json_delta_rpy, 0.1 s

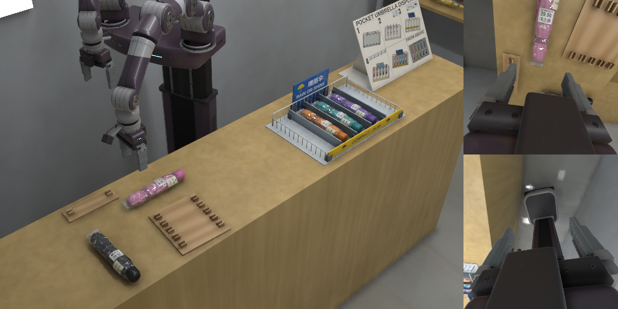R 342 -37 1211, 0 0 -100, 0 -100 0, 94. L 566 257 1133, 0 1 -100, 35 94 1, 80. Base. Camera 1636 1177 2277, -68 -37 -63, -47 88 -1

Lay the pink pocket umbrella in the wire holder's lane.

{"right": {"position": {"x": 2.4, "y": -0.6, "z": -0.7}, "rotation": {"roll": 0.0, "pitch": 0.2, "yaw": 0.0}}, "left": {"position": {"x": 2.3, "y": -0.6, "z": -1.0}, "rotation": {"roll": 0.0, "pitch": 0.2, "yaw": 0.0}}, "base": {"forward": 0.4, "left": -0.1, "turn_left": 0.0}}
